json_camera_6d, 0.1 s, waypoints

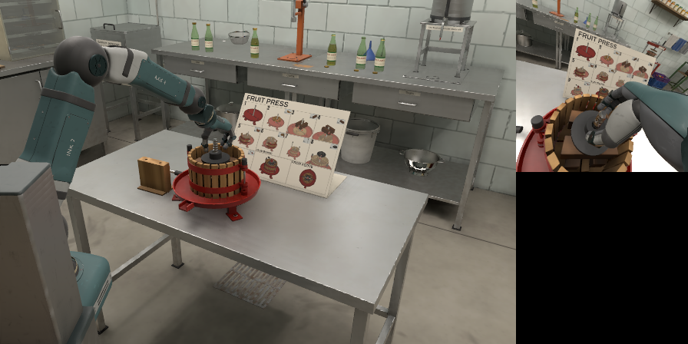R -135 -83 1352, -20 71 67, 82 -25 51, 47, tips 15 16 124, 21 78 125, 4 78 125. Base. Camera 716, 1 -90 -44
{"arm": {"position": [-0.135, -0.083, 1.352], "rotation": [-0.536, -0.653, 0.535, 0.821, -0.254, 0.512], "gripper": 0.047, "thumb": [0.015, 0.016, 0.124], "index": [0.021, 0.078, 0.125], "middle": [0.004, 0.078, 0.125]}, "base": [0.000, 0.000, 0.000]}

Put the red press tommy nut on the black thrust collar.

{"arm": {"position": [-0.134, -0.128, 1.329], "rotation": [-0.535, -0.651, 0.538, 0.822, -0.253, 0.510], "gripper": 0.047, "thumb": [0.015, 0.016, 0.124], "index": [0.021, 0.079, 0.125], "middle": [0.004, 0.078, 0.125]}, "base": [0.000, 0.000, 0.000]}
